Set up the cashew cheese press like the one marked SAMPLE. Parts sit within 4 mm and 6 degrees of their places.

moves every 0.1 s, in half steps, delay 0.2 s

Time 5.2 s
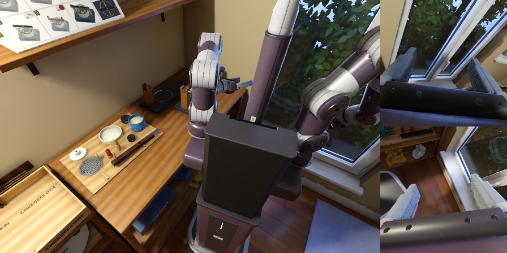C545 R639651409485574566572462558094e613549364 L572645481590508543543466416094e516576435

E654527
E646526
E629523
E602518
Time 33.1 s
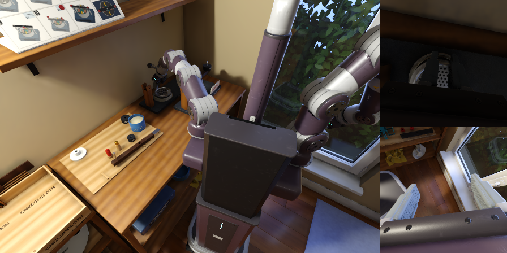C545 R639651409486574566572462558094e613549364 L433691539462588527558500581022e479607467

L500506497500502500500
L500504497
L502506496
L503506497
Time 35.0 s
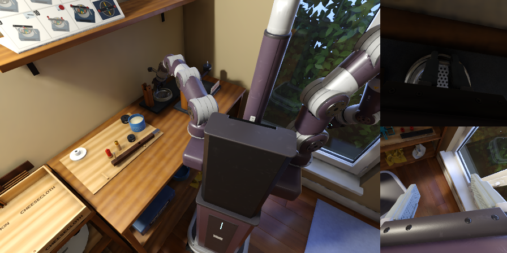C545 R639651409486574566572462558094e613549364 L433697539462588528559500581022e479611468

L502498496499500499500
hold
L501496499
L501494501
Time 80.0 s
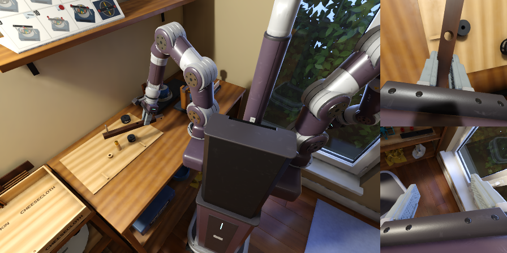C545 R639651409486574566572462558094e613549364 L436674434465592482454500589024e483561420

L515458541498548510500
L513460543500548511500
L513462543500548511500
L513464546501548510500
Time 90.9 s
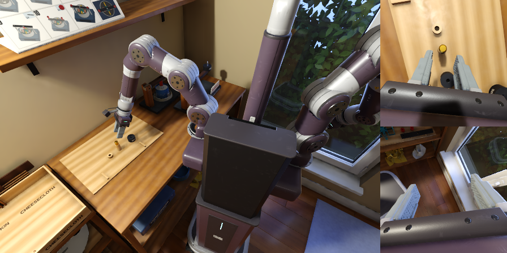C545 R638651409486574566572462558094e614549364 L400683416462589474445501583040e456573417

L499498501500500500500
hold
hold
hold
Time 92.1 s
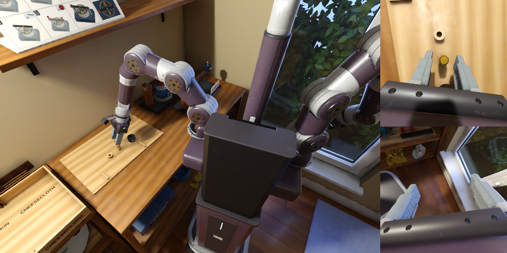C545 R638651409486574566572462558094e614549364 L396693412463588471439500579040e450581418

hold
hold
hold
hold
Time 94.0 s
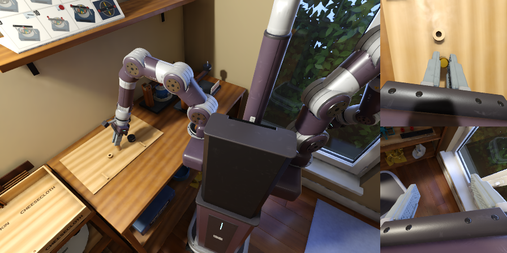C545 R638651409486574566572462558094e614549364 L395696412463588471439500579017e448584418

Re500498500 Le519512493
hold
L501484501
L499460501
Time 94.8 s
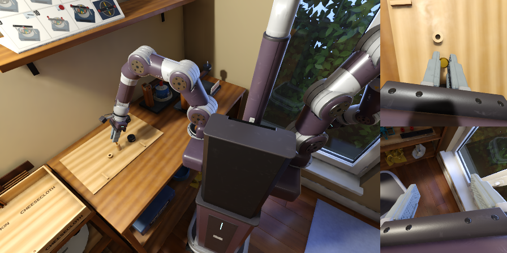C545 R638651409486574566572462558094e614549364 L395685412463588471439500579017e456578415

L533428496509472497500
L557446496511452495500
L575460500516440493500
L583470512519436491500
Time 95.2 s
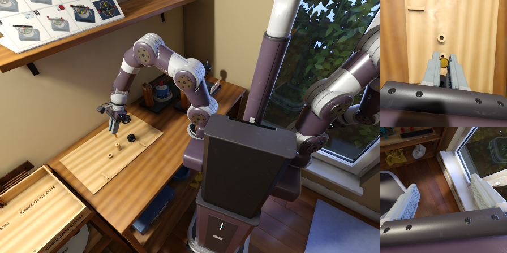C545 R638651409486574566572462558094e614549364 L402670412470590469424497565017e464567413

L590476527523436489500
L594480546526438489500
L592482564528444492500
L586486578531450492500
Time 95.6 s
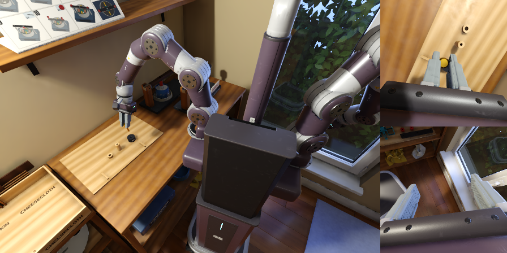C545 R638651409486574566572462558094e614549364 L421664418489596475403495523017e473561412

L577494592533458496500
L566500603535466502500
L553504607535474508500
L544508613538482514500
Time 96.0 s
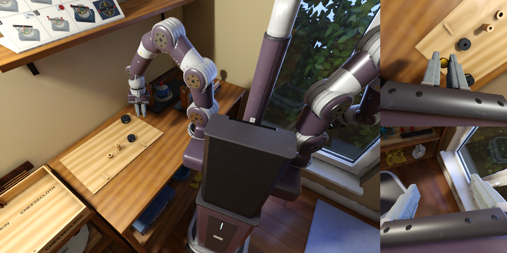C545 R639651409486574566572462558094e614549364 L437663437494600494401494491017e482557413

L537510617539488518500
L533510618542492521500
L531508614545494521500
L533504610546494519500
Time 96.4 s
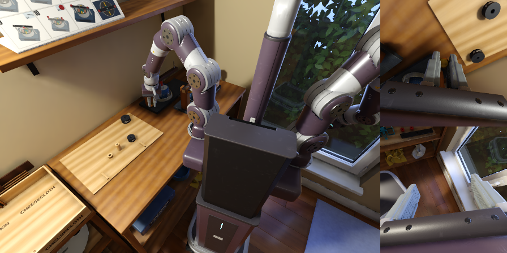C545 R639651409486574566572462558094e614549364 L445666461481596520404485478017e487557418

L532498594542494515500
L528496570534494509500
L522494546525494506500
L520494539524496502500
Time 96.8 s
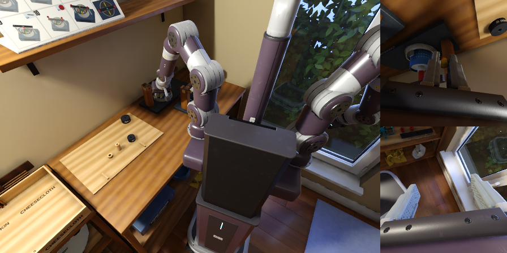C545 R639651409486574566572462558094e614549364 L450667480468584544407482468017e493564419

L520494539523496501500
L520496539523496501500
L518496539528490501500
L517496541541480497500e502516528
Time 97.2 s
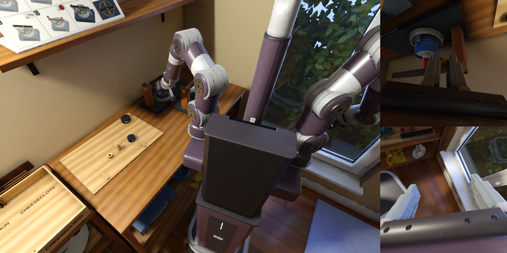C545 R639651409486574566572462558094e614549364 L454666488465575556409486462017e495568419

L511496534548468493500e496516545
Re496502501 L495498515548458490500e496518548
L479504492543452490500e495522544
L464506474537450490500
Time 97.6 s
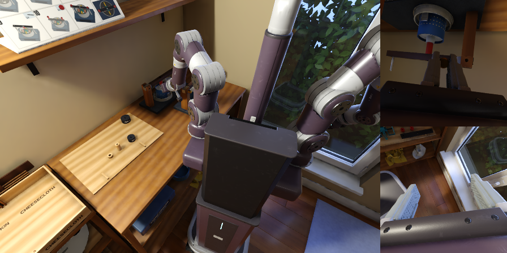C545 R639651409485574566572462558094e615548364 L455666495453557568420505440017e495571427

L455506471530454491500
L456506486519470493500
L465502501509486497500
L483500502503494500500
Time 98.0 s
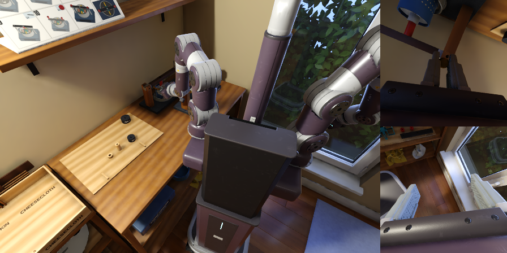C545 R639651409486574566572462558094e614549364 L447667491437546562442525422017e494576432

hold
hold
hold
L500500500
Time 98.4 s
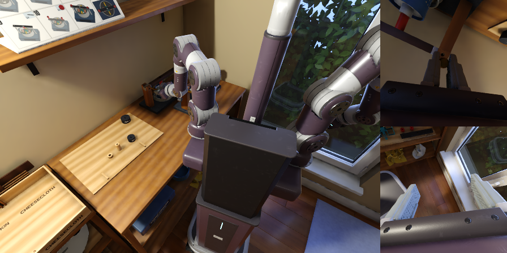C545 R639651409486574566572462558094e614549364 L445667492435545561444526421017e493577433

L499504501
L497508503
L497510503
L499508501
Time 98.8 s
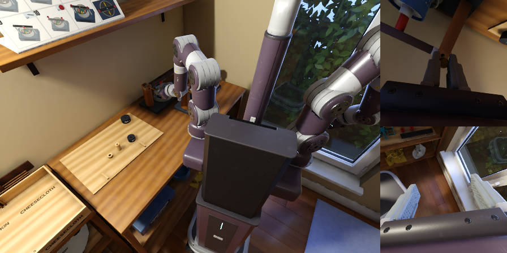C545 R639651409486574566572462558094e614549364 L444668492435545561444526421017e492578434

L499508501
L499508501
L496506504
L494504506
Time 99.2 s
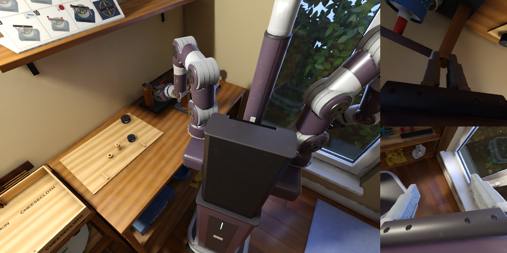C545 R639651409486574566572462558094e614549364 L444671493435545561444526421017e492580435

L493500504
L491498505
L491498505
L491498505
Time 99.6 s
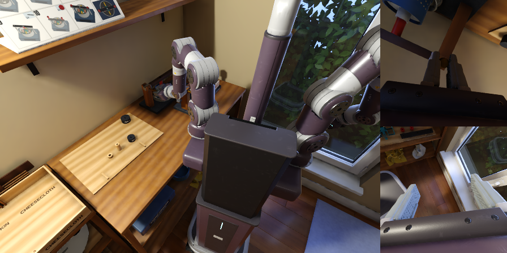C545 R639651409486574566572462558094e614549364 L442671494435545561444526421017e491581436

L491498505
L491498505
L491498505
L491498505
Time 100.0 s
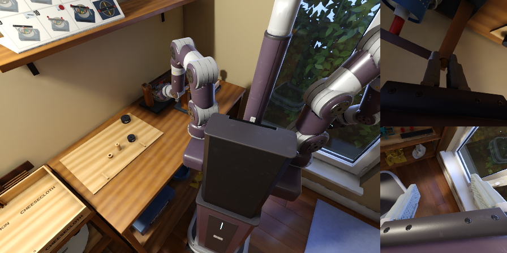C545 R639651409486574566572462558094e614549364 L440671495435545561444526421017e490581437

L491498505
L491498505
L491498505
L493498504
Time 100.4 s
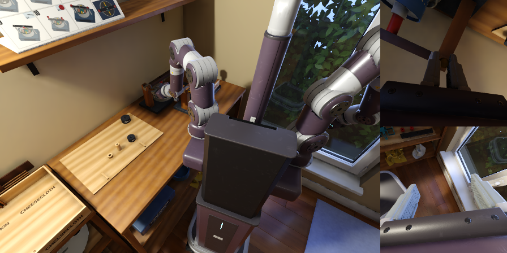C545 R639651409486574566572462558094e614549364 L438671497435545561444526421017e488582437

L493498504
L491498505
L491498505
L493498504
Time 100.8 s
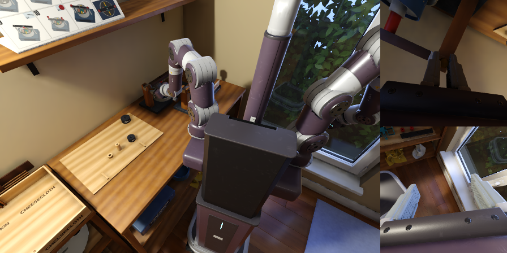C545 R639651409486574566572462558094e614549364 L436671498435545561444526421017e487582438

L494498503
L494498503
L494498503
L494498503
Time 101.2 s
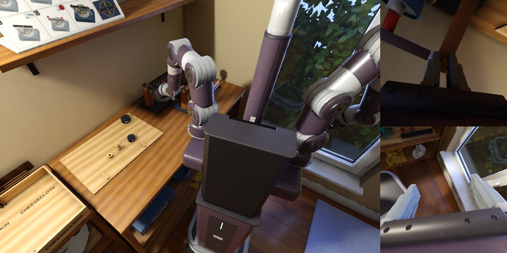C545 R639651409486574566572462558094e614549364 L435671499435545561444526421017e487582438

L496498501
L496498501
L494498503
L496498504
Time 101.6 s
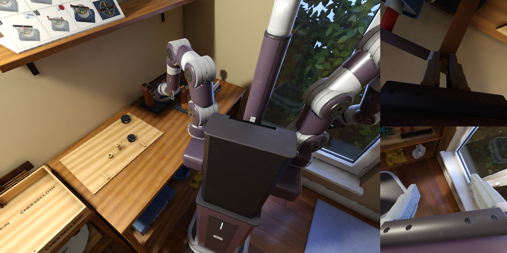C545 R639651409486574566572462558094e614549364 L434671500435545561444526421017e486583438

hold
hold
L499500501500500500500
hold
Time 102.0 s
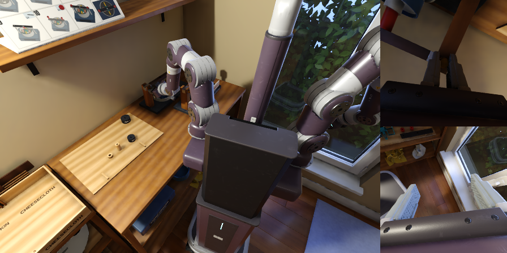C545 R639651409485574566572462558094e614549364 L434671500435546561444526421017e486583439

hold
hold
L500500500
hold
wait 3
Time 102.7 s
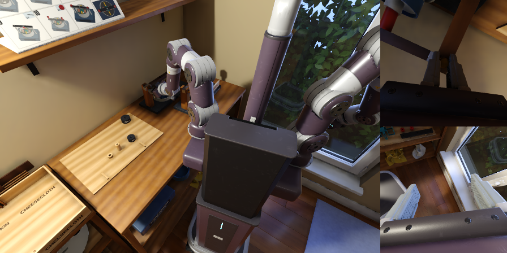C545 R639651409486574566572462558094e614549364 L434671500435546561444526421017e486583438

L500498500
hold
hold
hold
L500498500500500500521
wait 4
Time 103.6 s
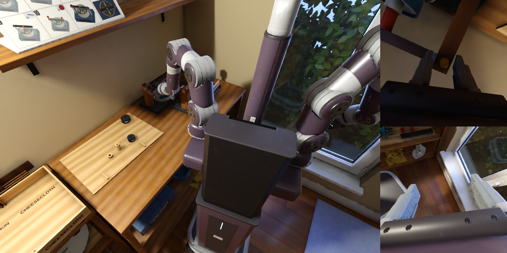C545 R639651409486574566572462558094e614549364 L434671500435546561444526421038e486582438

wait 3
L500500497
hold
hold
L516492485501500501540
L530484471500502503540
L529464455493508510539
L518450449485516517500
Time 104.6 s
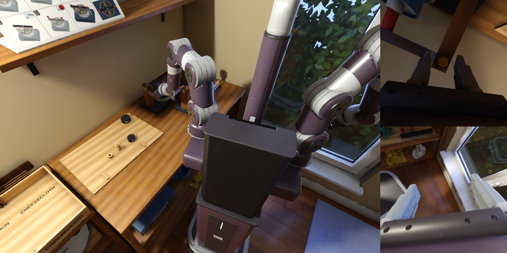C545 R638651409486574566572462558094e614549364 L437670497435545561444525421073e488581437

L505466456470524515500
L495490469455532510500
L491510479448536503500
L493522481446536499500
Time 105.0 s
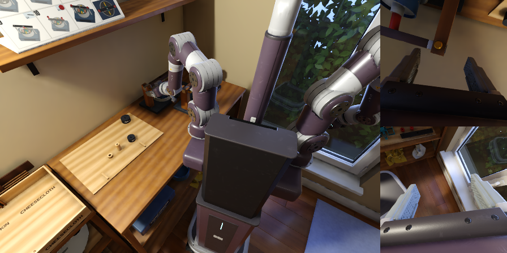C545 R639651409486574566572462558094e614549364 L439664488441552562429503430080e489571427

L495526480448536497500
L493524476448536497500
L492522469449538496500
L491518464451538495500
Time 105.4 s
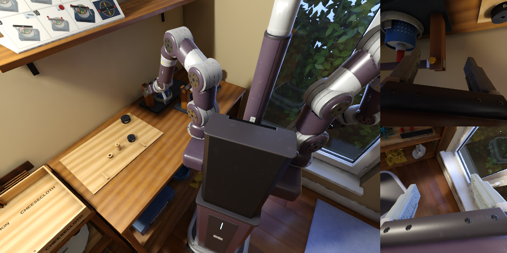C545 R639651409486574566572462558094e614549364 L437669484458575550413481455080e485567425

L488512467460528496500
L489508474472520499500
L489504480477516499500
L488502479480516500500
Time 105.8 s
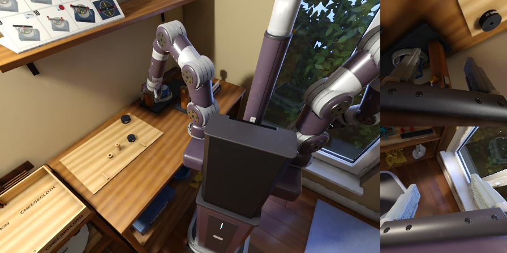C545 R638651409486574566572462558094e614549364 L435672477470589534405474483080e479563429

L486504471476518498500
L475502460465526498500
L464500445455536499500
L453498437450540503500
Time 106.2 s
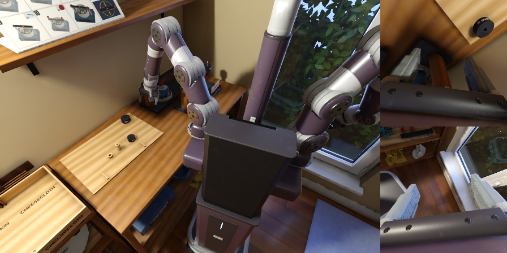C545 R639651409485574566572462558094e614549364 L432673471475595519403474503080e474561431

L443494435449540505500
L435492438449538507500
L429492443450540512500
L420494452453542515500
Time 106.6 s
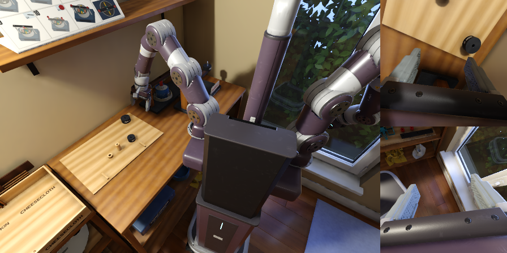C545 R639651409486574566572462558094e614549364 L420673457476597491411481540080e469565432

L415498463456544517500
L414504480461548520500
L418510498467552520500
L426522521474558519500
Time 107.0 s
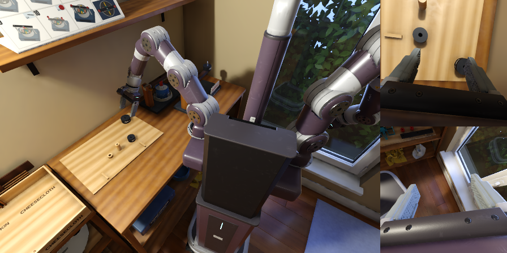C545 R638651409486574566572462558094e614549364 L403673449460587472431491572080e463572435

L441532540481560515500
Re500502500 L463544557488562511500e478538524
L483554569494564506500e483536522
Re497502500 L504564574500562497500e484536518
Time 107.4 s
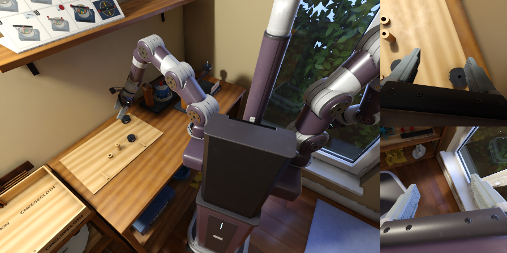C545 R638651409485574566572462558094e614549364 L390680456441578481468499595080e457581440

L518562568502556493500
L520546553503542494500
L516530534503528494500
L511514517503516497500
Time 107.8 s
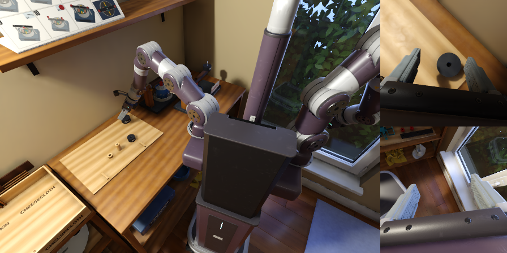C545 R638651409486574566572462558094e614549364 L391693469440580503507501600080e455588443

hold
L503496503
hold
hold
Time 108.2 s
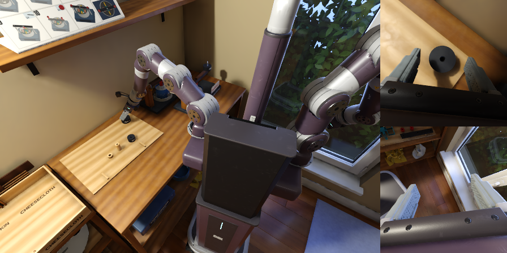C545 R638651409486574566572462558094e614549364 L392695471442581508513500599080e454589443

hold
hold
L500496500
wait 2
L500516497
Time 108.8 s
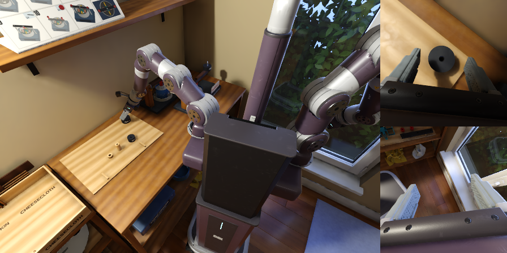C545 R638651409486574566572462558094e614549364 L392695472442581508514500599080e454589443

L499534496499498499500
L494538497
L490534498500500500500
L492528500
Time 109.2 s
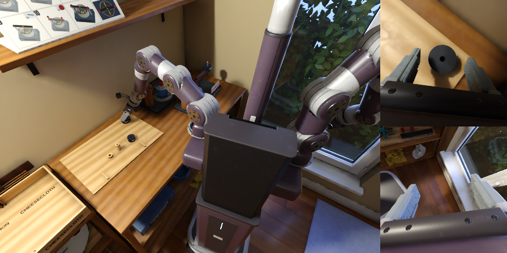C545 R638651409486574566572462558094e614549364 L392700471442581507513500599080e452594444

L494522500
L497512500
hold
L501498499
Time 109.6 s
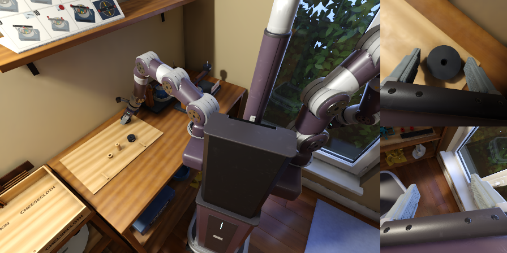C545 R638651409486574566572462558094e614549364 L390706471442581507513500599080e451600445

L501498499
L501498499500500500460
L501498499500500500460
L501498499500500500460
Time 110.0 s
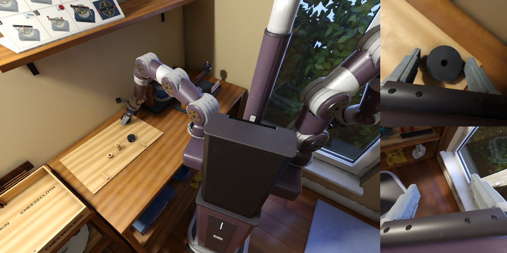C545 R638651409486574566572462558094e614549364 L390707471442581508513500599070e451600445

L501498499500500500490
L501498499500500500490
L501498499500500500490
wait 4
L507472499
L514446500
L525420506501504501500
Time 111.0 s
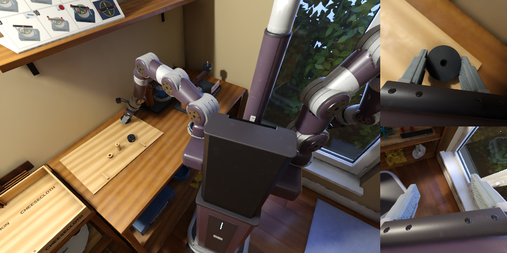C545 R638651409486574566572462558094e614549364 L390706471442581507513500599058e451598444

L541410511500510500500
L555406520500516500500
L566410528501520501500
L571412531501524501500
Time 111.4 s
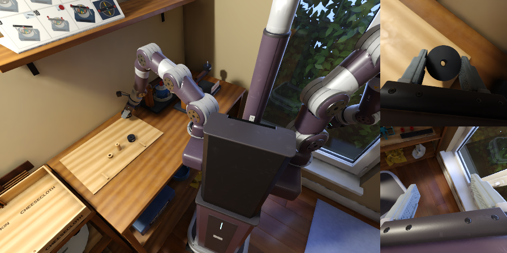C545 R638651409486574566572462558094e614549364 L396691473443582510518500598058e459582442

L571412534499524501500
L571412534500524500500
L574414537500524500500
L574416540501526501500
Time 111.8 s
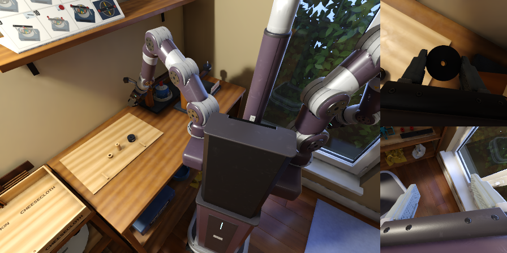C545 R638651409486574566572462558094e614549364 L409675479445581518532500595058e468570440

L574420548501528501500
L574428560501530501500
L575436570501532501500
L573446579503534500500
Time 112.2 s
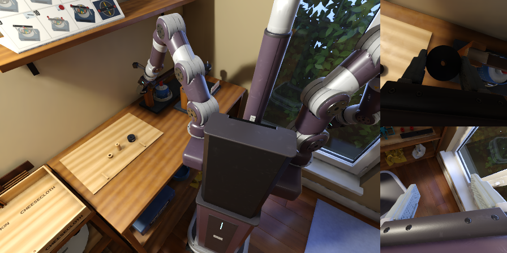C545 R638651409486574566572462558094e614549364 L427657489450581530551500586058e484557434

L570454588503534500500
L564464593501534501500
L563474598501536501500
L557480597503534500500
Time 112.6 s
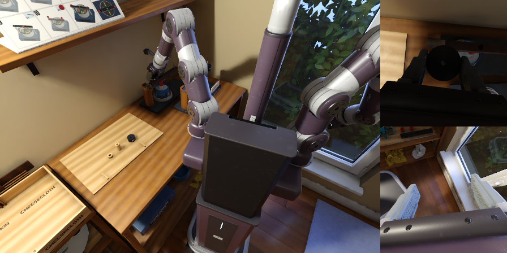C545 R639651409486574566572462558094e614549364 L442647507458581541570500571058e490556436

L550482590503532500500
L541484569503524500500
L529486544503516500500
L516488523504510502500
